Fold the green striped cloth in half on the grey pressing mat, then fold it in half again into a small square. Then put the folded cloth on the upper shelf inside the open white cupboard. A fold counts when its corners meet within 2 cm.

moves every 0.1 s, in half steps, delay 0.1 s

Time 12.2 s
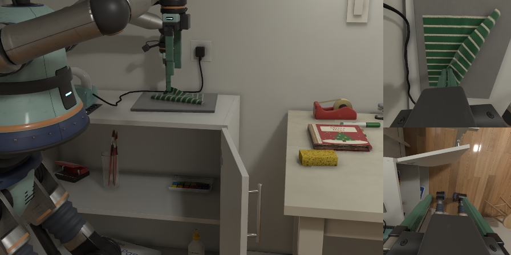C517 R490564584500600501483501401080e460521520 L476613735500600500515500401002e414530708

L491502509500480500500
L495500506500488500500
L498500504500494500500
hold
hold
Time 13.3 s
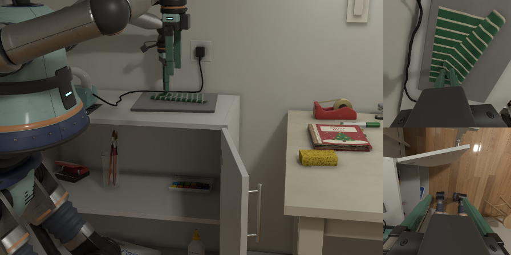C517 R490564584500600501484501401080e460521520 L474613737500600500528500404016e413530708

L496506515504500499500
L495512518507500500500
L494520519512500499500
L495522521519500499500
L492512527528500498500
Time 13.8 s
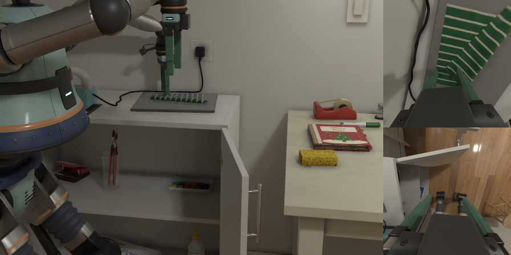C517 R490564584500600501484501401080e460521520 L473616742500600507528507404046e413530708

L490498534533500494500
L488492538533500494500
L490488534530500494500
L494474516519500496500
L501456494506498498497
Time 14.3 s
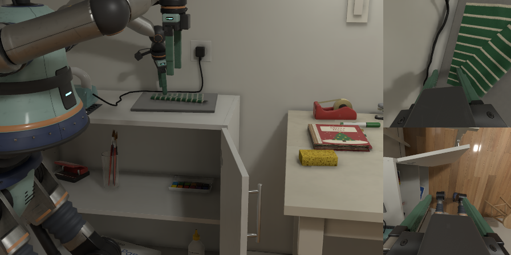C517 R490564584500600501483500401080e460521520 L470615751504594534529532410046e410524707

L512454479497492500500
L523464474494484499492
L526482477493474497500
L523494481492468496495
L525498480491466494500
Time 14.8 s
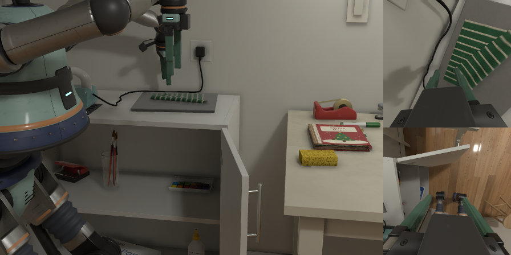C517 R490564584500600501484500401080e460521520 L475606745501595532543529414034e410522707

L530500477489466495496
L533502477489466495500
L536502478491466494495
L536500478492466496500
L534500476492466496495
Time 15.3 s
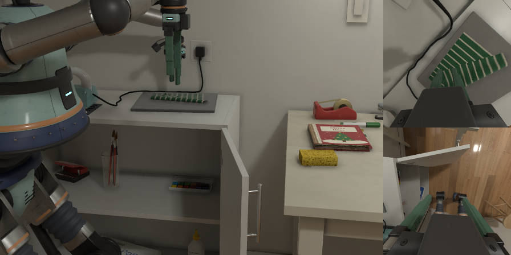C517 R490564584500600501484501401080e460521520 L483606739497597523570518431024e417530708

L534502476491466494500
L534502476491466494495
L536500478491468494500
L537500476491466494496
L537500476492466496500
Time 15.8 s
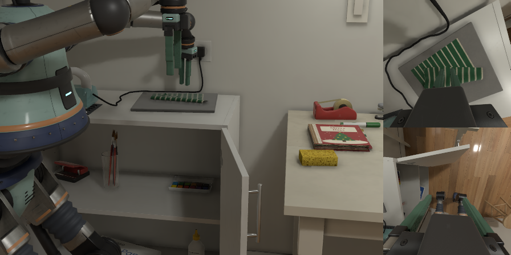C517 R490564584500600501483501401080e460521520 L494606732496599512590508458010e427543708

L536500475492468496497
L536500475491466494500
L536500478491466494500
L532500480492470496500
L527500483493476497495
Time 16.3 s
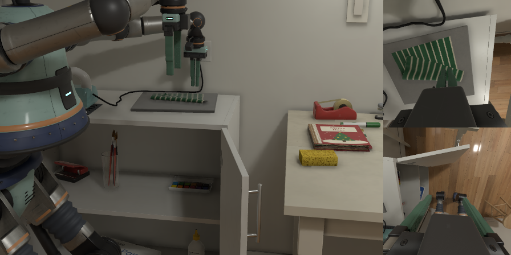C517 R490564584500600501483501401080e460521520 L502606726498600504599502485004e434551705

L521500488495482496500
L513500491498488497500
L508500494499494498500
L503500498
hold
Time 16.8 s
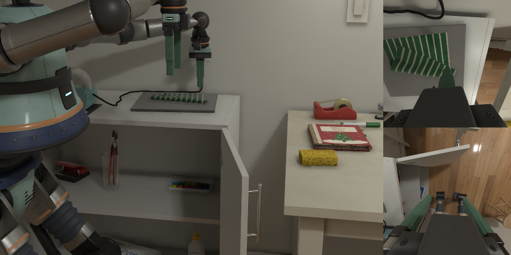C517 R490564584500600501483501401080e460521520 L507606723500600500600500498000e439554703

hold
hold
L497504500506504498500
L495506496513508498500
L493510493518514497500
L491512494522518497500
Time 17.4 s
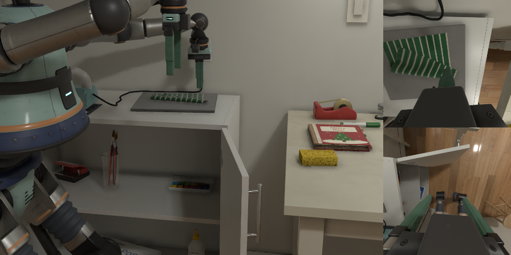C517 R490564584500600501484501401080e460521520 L506607723501600507600499493000e436553704

L491512494524518496500
L491512494525518494500
L491512494524518496500
L493512493522518497500
L493520493518514497500
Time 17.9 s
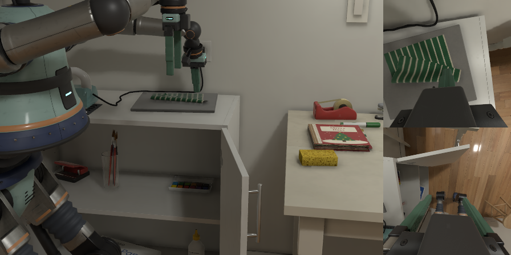C517 R490564584500600501483500401080e460521520 L504611721509595531597499474000e428545707

L493532493510508498500
L498534497506504498500
L499530498
L502518499
L500506500
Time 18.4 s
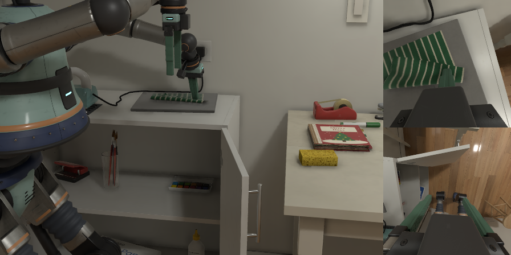C517 R490564584500600501484500401080e460521520 L503618720511593536595500470000e427545708

hold
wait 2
L500502514498494501500
L500502532498488501500
L500502549500482500500
L500502559502476499500
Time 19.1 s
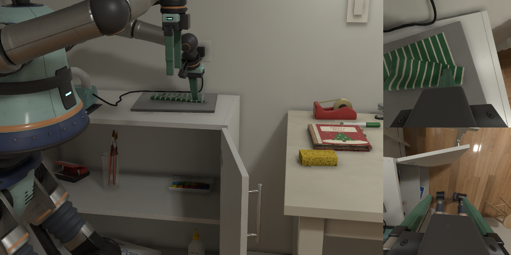C517 R490564584500600501484501401080e460521520 L503618723509593536597500474000e428546707

L496502564500474500500
L490502563500474500500
L487502555502478499500
L486502546502482499500
L488504535500486500500
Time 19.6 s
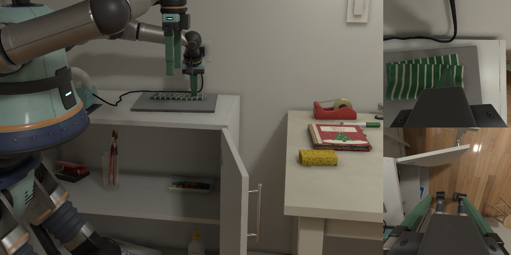C517 R490564584500600501484501401080e460521520 L501618739501593537600500496000e430550706

L491504526501488502500
hold
hold
hold
L502478496
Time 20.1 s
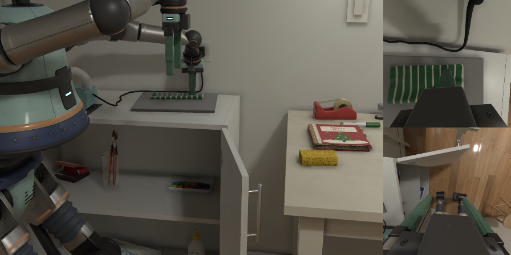C517 R490564584500600501483501401080e460521520 L499618744498593537600500505000e431551706

L508456490497500500522
L516452484487504499500
L519462479473508500535
L522476480470508499500
L523484481473506500525
